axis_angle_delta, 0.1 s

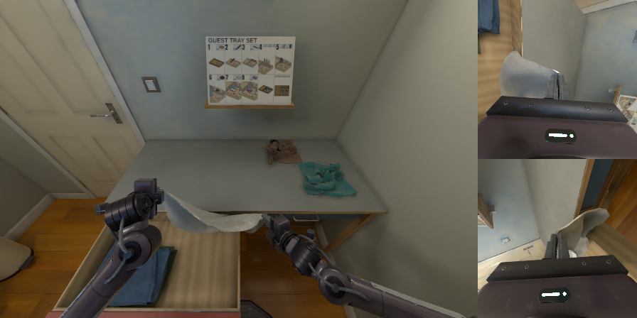R 434 -102 922, 79 39 -47, -46 -11 -88, 3. L 465 290 1054, 73 22 -64, 66 0 75, 3. Base. Head 0 43. Camera 136 0 1515, 73 0 -68, 0 -100 0

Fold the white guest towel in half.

right position: 0.6 -1.2 2.2; rotation: 0.22 0.88 -0.43 2.3; gripper: 0.0
left position: -0.1 0.0 -0.3; rotation: 0.90 0.01 0.44 0.2; gripper: 0.0
base: 0.0 0.0 0.0
